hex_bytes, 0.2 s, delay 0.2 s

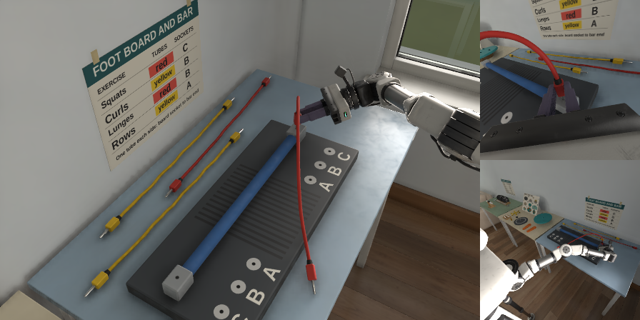R 170 737 976, -93 34 -13, -14 -1 99, 17. Base. Camera 855, 0 68 73, 100 0 0

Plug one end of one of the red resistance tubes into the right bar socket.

77C7FE830800800800FFF800800800
